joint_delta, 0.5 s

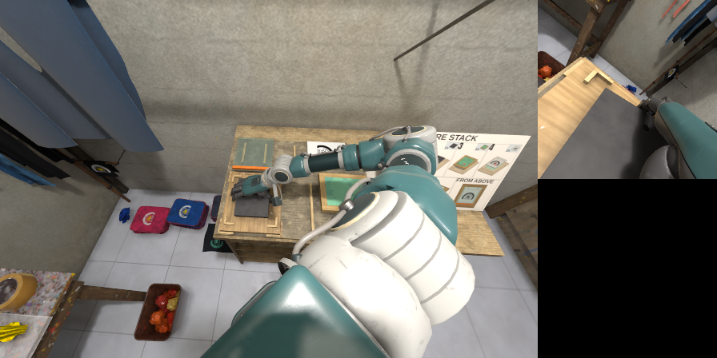R joints 19 68 -59 104 69 -25 -18, 405 -236 35, 0 1 -100, 69 72 1, 96, tips 18 -19 116, 21 124 111, 4 125 112, -12 126 108, -29 121 88. Torso joints 826. Base. Head -41 57. Camera 103 -52 734, 41 -35 -84, -66 -75 0

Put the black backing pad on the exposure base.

R510535517553498476533500t500497498i500500500m500500500r500500500l500500500 B500500500
